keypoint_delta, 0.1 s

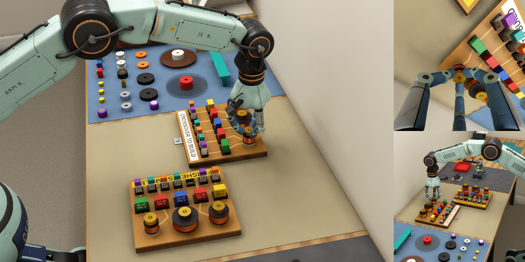R 95 743 919, -1 100 1, -43 -1 90, 18, tips 0 -17 146, 15 7 146, -15 9 146. Base. Camera 809, -3 63 78, 100 5 0

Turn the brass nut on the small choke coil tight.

R500499500483500511517500489t500525485i469485477m529481477
